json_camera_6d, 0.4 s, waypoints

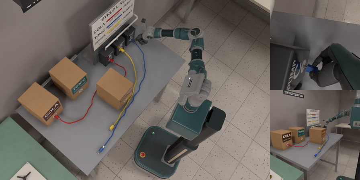R -5 -371 1925, -81 30 51, 46 -24 86, 1, tips 14 37 123, 16 60 124, 6 45 62, -10 43 55, -22 42 50. Base. Camera 1665, 9 -40 -91
{"arm": {"position": [-0.005, -0.371, 1.925], "rotation": [-0.378, -0.924, -0.055, 0.457, -0.237, 0.857], "gripper": 0.001, "thumb": [0.014, 0.037, 0.123], "index": [0.016, 0.060, 0.124], "middle": [0.006, 0.045, 0.062], "ring": [-0.010, 0.043, 0.055], "little": [-0.022, 0.042, 0.050]}, "base": [0.000, 0.000, 0.000]}

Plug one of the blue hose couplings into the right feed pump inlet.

{"arm": {"position": [-0.019, -0.376, 1.915], "rotation": [-0.378, -0.924, -0.061, 0.450, -0.241, 0.860], "gripper": 0.000, "thumb": [0.021, 0.077, 0.100], "index": [0.025, 0.019, 0.098], "middle": [0.006, 0.045, 0.063], "ring": [-0.011, 0.043, 0.056], "little": [-0.021, 0.041, 0.051]}, "base": [0.000, 0.000, -0.002]}
